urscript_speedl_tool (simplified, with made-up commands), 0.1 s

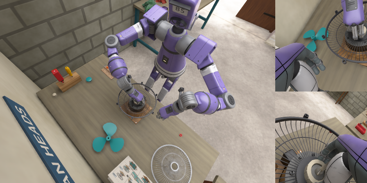R 66 885 437, 0 100 0, 91 0 -43, 45, tips 14 16 124, 24 76 125, 6 75 125, -10 41 59. L 233 755 283, 25 97 6, 95 -26 20, 46, tips 15 -16 124, 24 -77 126, 6 -77 126, -10 -40 66. Base. Camera 1040, 7 86 50, 100 -8 0

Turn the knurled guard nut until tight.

right: speedl(in_tool([0.002, -0.004, 0.001, 0.01, 0.01, 1.41]), a=5)
right: rq_move(175)
right: set_thumb([0.000, 0.000, 0.000])
right: set_index([0.000, 0.000, 0.000])
right: set_middle([0.000, 0.000, 0.000])
right: set_ring([0.000, 0.005, -0.009])
left: speedl(in_tool([0.000, 0.000, 0.000, 0.00, 0.00, 0.00]), a=5)
left: rq_move(133)
left: set_thumb([0.000, 0.000, 0.000])
left: set_index([0.000, 0.000, 0.000])
left: set_middle([0.000, 0.000, 0.000])
left: set_ring([0.000, 0.000, 0.000])
set_base([0.000, 0.000, 0.00])
